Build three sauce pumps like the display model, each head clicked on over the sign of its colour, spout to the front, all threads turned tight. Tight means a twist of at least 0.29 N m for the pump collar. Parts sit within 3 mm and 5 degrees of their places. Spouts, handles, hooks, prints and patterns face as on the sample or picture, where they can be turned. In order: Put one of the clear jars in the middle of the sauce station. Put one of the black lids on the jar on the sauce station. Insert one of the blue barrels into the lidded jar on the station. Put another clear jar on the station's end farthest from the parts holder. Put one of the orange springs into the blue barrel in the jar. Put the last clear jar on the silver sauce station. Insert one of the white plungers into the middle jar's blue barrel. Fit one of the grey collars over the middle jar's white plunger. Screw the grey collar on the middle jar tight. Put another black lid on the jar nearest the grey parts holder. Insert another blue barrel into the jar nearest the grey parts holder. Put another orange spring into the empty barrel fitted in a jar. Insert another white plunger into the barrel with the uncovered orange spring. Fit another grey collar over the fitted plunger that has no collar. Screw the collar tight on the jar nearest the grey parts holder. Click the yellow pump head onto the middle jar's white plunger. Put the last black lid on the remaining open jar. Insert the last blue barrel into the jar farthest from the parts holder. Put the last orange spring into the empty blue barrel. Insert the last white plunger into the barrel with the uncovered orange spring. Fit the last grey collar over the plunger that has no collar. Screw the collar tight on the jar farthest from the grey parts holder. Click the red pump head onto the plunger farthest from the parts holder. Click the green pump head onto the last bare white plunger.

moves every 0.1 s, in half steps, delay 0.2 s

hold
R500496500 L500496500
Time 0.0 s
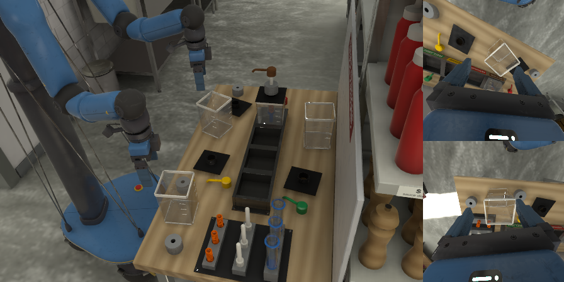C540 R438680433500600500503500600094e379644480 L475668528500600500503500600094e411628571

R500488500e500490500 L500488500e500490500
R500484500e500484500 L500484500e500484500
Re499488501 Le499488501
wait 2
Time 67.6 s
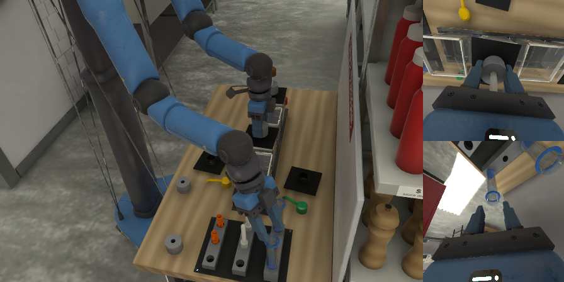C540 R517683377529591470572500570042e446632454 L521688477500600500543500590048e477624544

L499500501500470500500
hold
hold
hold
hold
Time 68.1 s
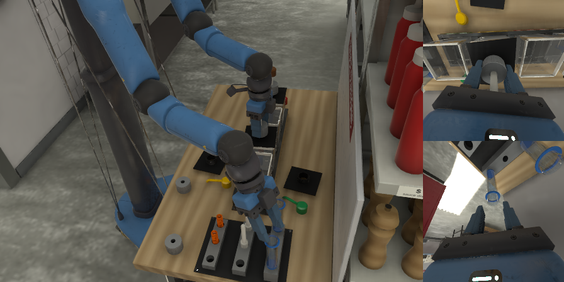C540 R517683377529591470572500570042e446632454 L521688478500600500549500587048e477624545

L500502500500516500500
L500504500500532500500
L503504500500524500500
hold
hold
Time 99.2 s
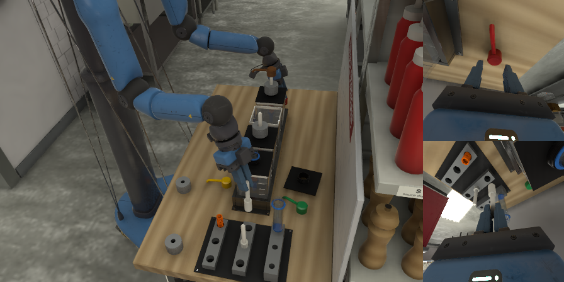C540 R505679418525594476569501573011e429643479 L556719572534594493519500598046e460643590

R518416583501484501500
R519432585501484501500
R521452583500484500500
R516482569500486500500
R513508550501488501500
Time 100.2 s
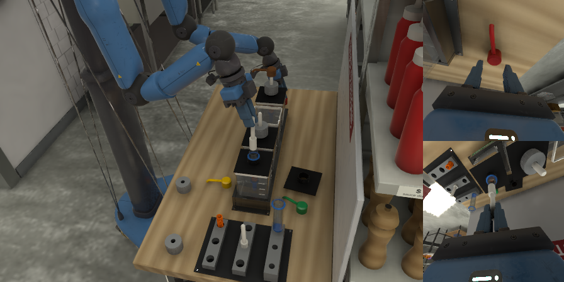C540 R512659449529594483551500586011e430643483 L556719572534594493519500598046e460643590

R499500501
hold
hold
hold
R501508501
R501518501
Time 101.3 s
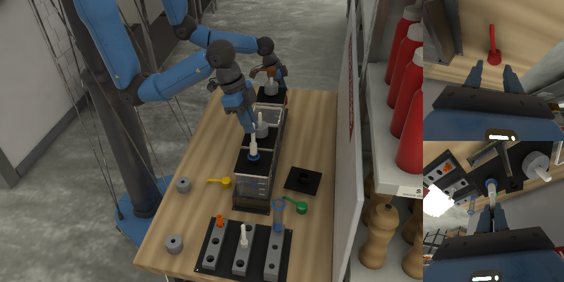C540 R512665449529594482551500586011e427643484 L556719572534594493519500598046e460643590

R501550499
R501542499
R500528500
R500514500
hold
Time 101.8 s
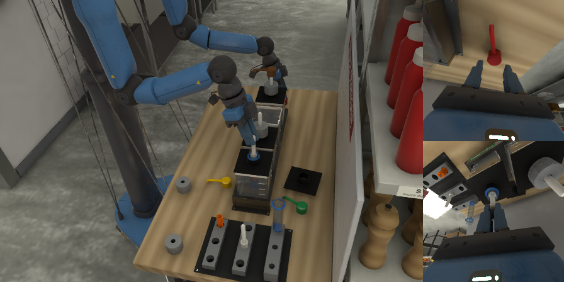C540 R512675449529594483551500586011e424644486 L556719572534594493519500598046e460643590

hold
hold
R501500499500500500500
hold
hold
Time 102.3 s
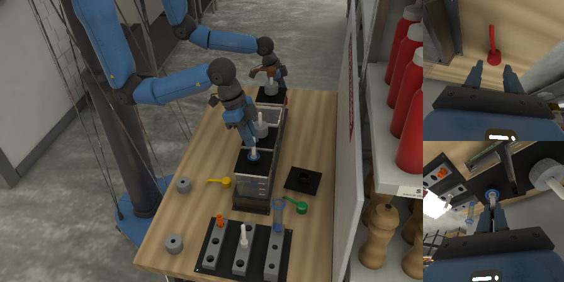C540 R512676449530594482551500586011e423644486 L556719572534594493519500598046e460643590

hold
hold
hold
hold
hold
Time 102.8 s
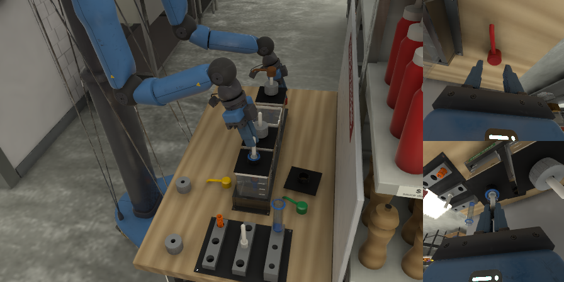C540 R513676449530594482551500586011e423644486 L556719572534594493519500598046e460643590

hold
R500502500500500500512
R500504500
R500506500
hold
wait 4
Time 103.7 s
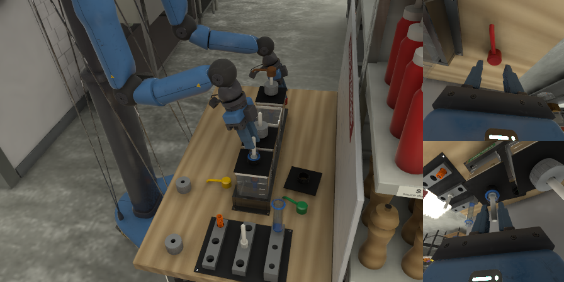C540 R513677449529594482551500586023e423644486 L556719572534594493519500598046e460643590

hold
hold
R500494500
R500482500
R500464500
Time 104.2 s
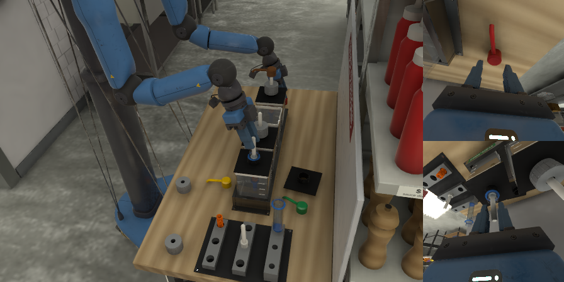C540 R512677449530594482551500586023e423644486 L556719572534594493519500598046e460643590

R500448500
R495444497501502501500
R485454492501506501500
R467474478503510503540
R441496461503518506500
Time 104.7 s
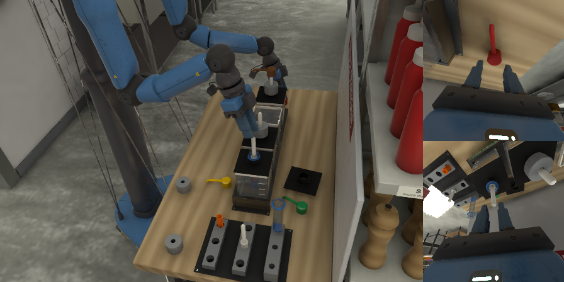C540 R511664448529594482553500585023e427643484 L556719572534594493519500598046e460643590

R425524449503522506500
R420550443504522504500
R421568442503520503500
R425576443501520504500
R427578445501518504500
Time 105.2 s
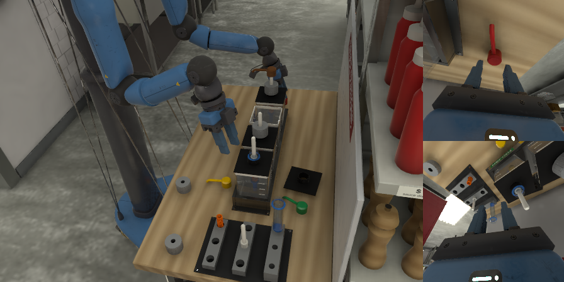C540 R494671436522596481566499575041e420644486 L556719572534594493519500598046e460643590

R428580444501516501500
R427580442500516500500
R424576442499516501500
R422574443500516503500
R423570440500516503500
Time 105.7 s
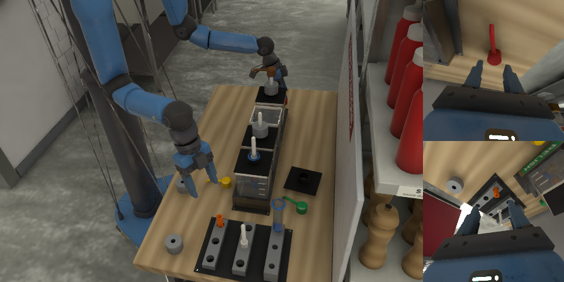C540 R471695419517596479579499562063e412644494 L556719572534594493519500598046e460643590

R425564443499516501500
R432558448499514501500
R444548459499510501500
R461540471499508501500
R476530482
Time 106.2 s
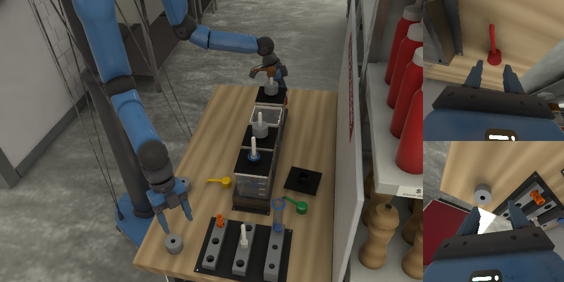C540 R452712405513597478586500551063e415644491 L556719572534594493519500598046e460643590

R491524492
R499516499
hold
hold
hold
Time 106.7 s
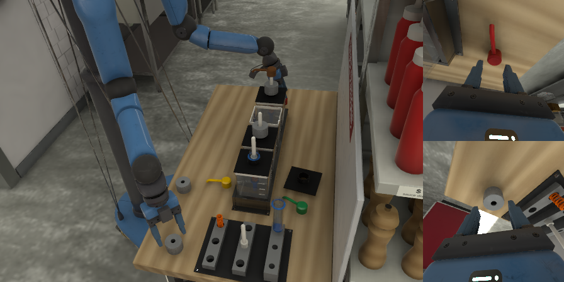C540 R449717403512597477587500549063e416644490 L556719572534594493519500598046e460643590

R500508503500502500500
R500520506
R500534506
R501542501
R501536499
R500522500
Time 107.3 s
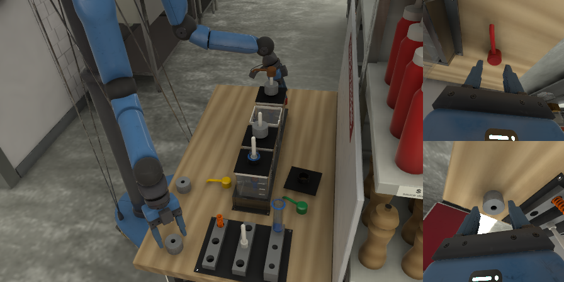C540 R449722404512597477588500548063e416644489 L556719572534594493519500598046e460643590

hold
hold
R500500500501500499472
hold
hold
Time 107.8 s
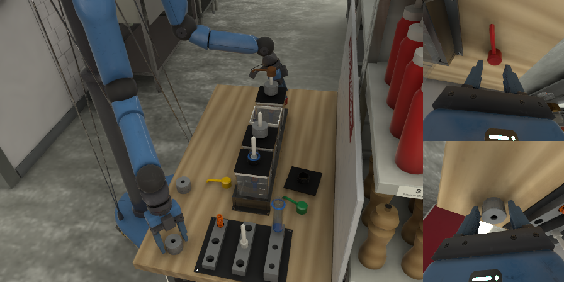C540 R449727403512597477588500548063e417644488 L556719572534594493519500598046e460643590

hold
hold
hold
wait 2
R500490500
R501478501
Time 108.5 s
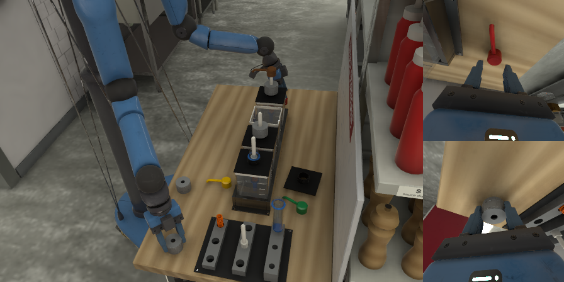C540 R449727403513597478588500548047e417644487 L556719572534594493519500598046e460643590

R508464506500496500500
R519454515500490500500
R535440525500482500500
R549430534500474500500
R560424540500470500500
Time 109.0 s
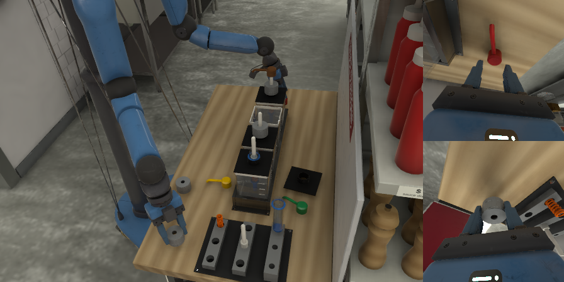C540 R454716407514597479584500555047e415644491 L556719572534594493519500598046e460643590

R564420542500468500500
R564420545500468500500
R566420543501468499500
R566420543501466499500
R566420543501466499500
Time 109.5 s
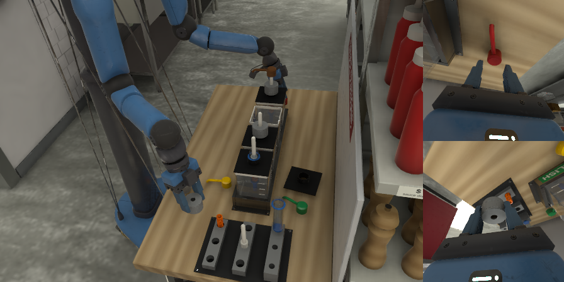C540 R469697417519597482566501575047e413644494 L556719572534594493519500598046e460643590

R566422543501466499500
R567422545500466500500
R568424546500466500500
R571428549501466499500
R574436552503466500500
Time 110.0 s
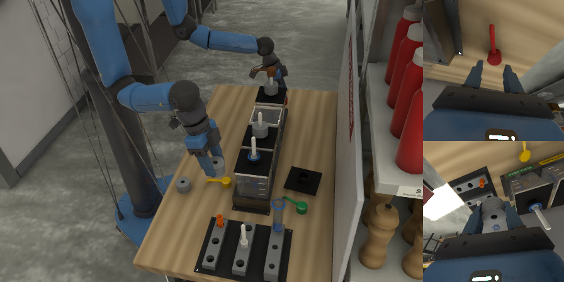C540 R489673431524597490536501593047e419644486 L556719572534594493519500598046e460643590

R573444555503466500500
R571460555501470499500
R561478550500474500500
R546498539500482500500
R531514526501488499500
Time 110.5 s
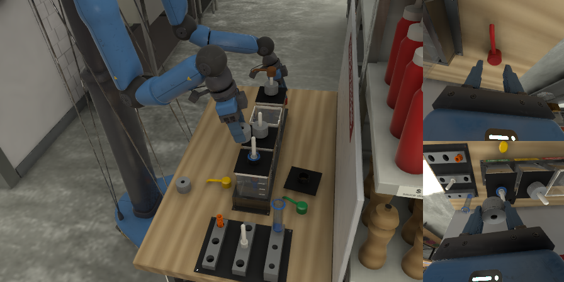C540 R508660446525597498507500600047e432642480 L556719572534594493519500598046e460643590

R515520514
R504518504
hold
R499502499
R499500499
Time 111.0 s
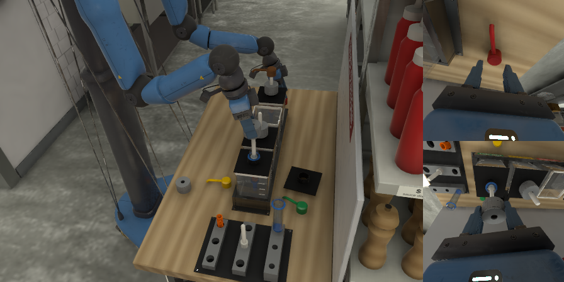C540 R512664449526597500502500600047e432642481 L556719572534594493519500598046e460643590

hold
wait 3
R501508499
R503518497499498499500
R503532497
R501540499
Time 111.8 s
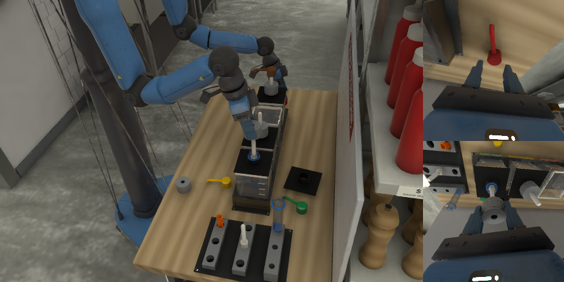C540 R512666449526597500502500600047e432642481 L556719572534594493519500598046e460643590

R500538500
R499534501
R499534501
R499536499
R499540499
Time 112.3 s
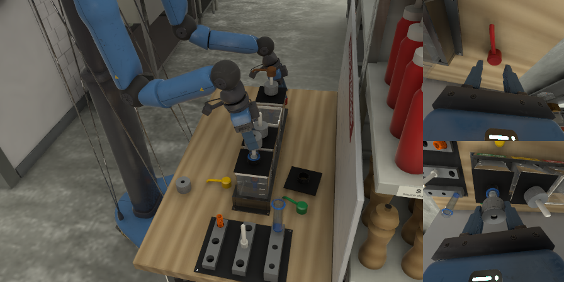C540 R512676449526597500501500600047e428643483 L556719572534594493519500598046e460643590

R500540500
R500532500
R500520500500500500511
R500508500
hold
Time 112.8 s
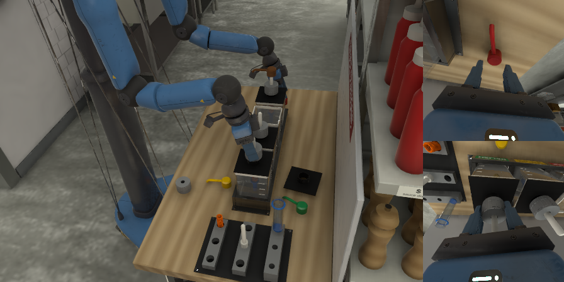C540 R513686449526597500501500600047e426643483 L556719572534594493519500598046e460643590

hold
R500500500497494503500
R500500500491460511500
R500498500483422517500
R500498500482404522500
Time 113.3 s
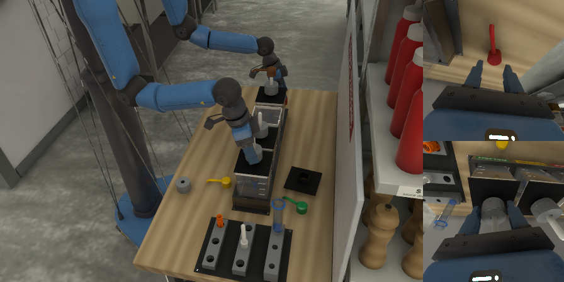C540 R512686449525597499499501600058e427643483 L556719572534594493519500598046e460643590

R499500501486400523500
R499500501492400524500
R497500500495402521500
R497498500496400514500
R500498500498406504477
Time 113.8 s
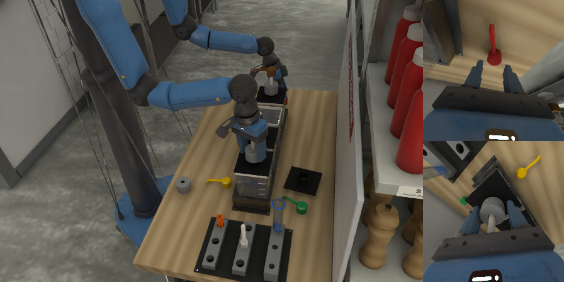C540 R512687449506600500423504564058e436641480 L556719572534594493519500598046e460643590

R500498500500442500500
hold
hold
hold
hold
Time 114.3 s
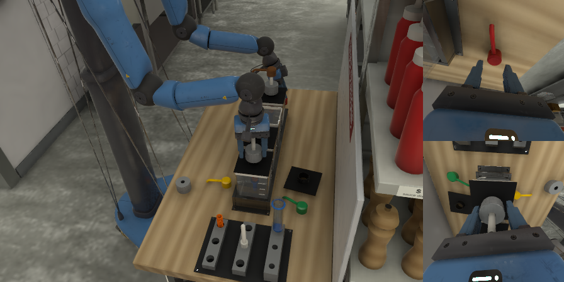C540 R512686449500600500400500505048e439640479 L556719572534594493519500598046e460643590

R500500500500508500500
R500500500500548500500
R500500500500592500500
R500500500500612500500
R499500501500614500500
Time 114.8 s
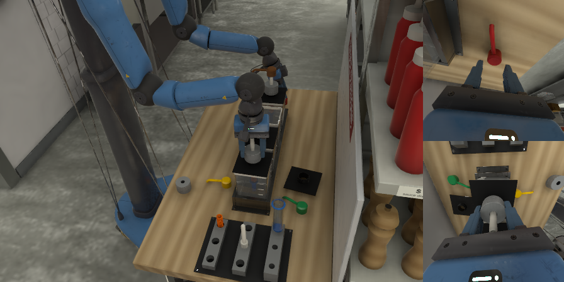C540 R512686449500600500405500530048e439640479 L556719572534594493519500598046e460643590

R499500501500614500500
R499500501500614500500
R497500500500614500500
R497502500500616500500
R499502501500616500500
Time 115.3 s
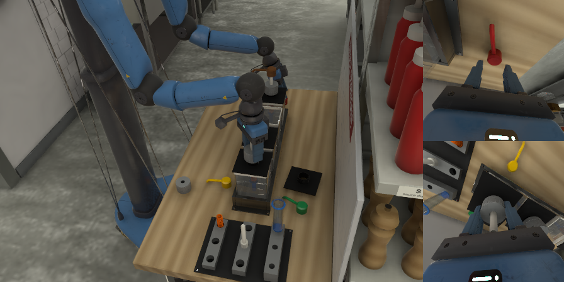C540 R512686449500600500482500598048e439641479 L556719572534594493519500598046e460643590

R499502501500614500500
R500502500500614500500
R500502500500614500500
R499502501500614500500
R499502501500614500500
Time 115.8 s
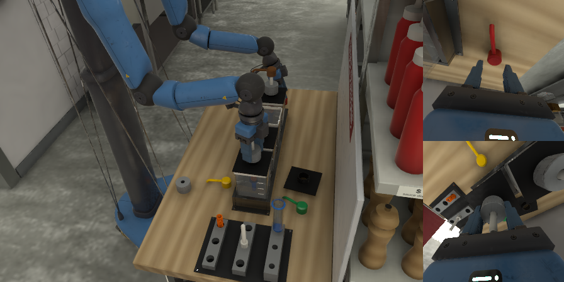C540 R512686449500600500580500560048e440640479 L556719572534594493519500598046e460643590

R499502501500616500500
R500500500499616499500
R500500500499614499500
R500502500500614500500
R500502500500614500500
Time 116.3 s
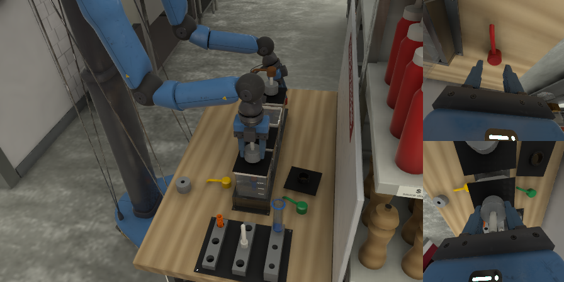C540 R512687449500600500594500467048e439641479 L556719572534594493519500598046e460643590

R501500501500614500500
R503500500500616500500
R501500499500608500510
R500500500500566500500
R500500500499522501500
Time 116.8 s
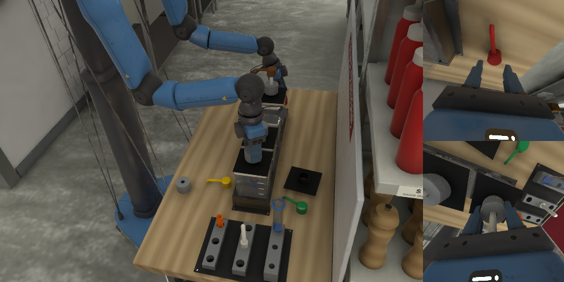C540 R512687449500600500503500400048e439641479 L556719572534594493519500598046e460643590

hold
R500500500500492500500
R499500501500452500500
R499500501500408500500
R500498500500388500500
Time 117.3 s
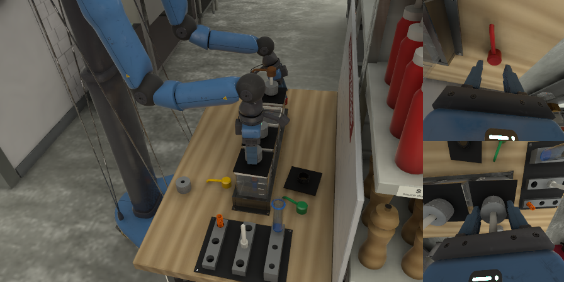C540 R512687449500600500491500400058e439641479 L556719572534594493519500598046e460643590

R500498500500386500500
R500500500500386500500
R499500499500384500500
R499500499500386500500
R500500500500386500500
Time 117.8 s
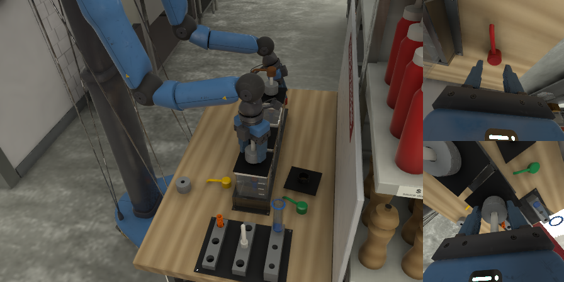C540 R512687449500600500583500444058e439641479 L556719572534594493519500598046e460643590

R500500500501386501500
R500498500501386501500
R500498500500386500500
R500500500499384499500
R499500501500384500500
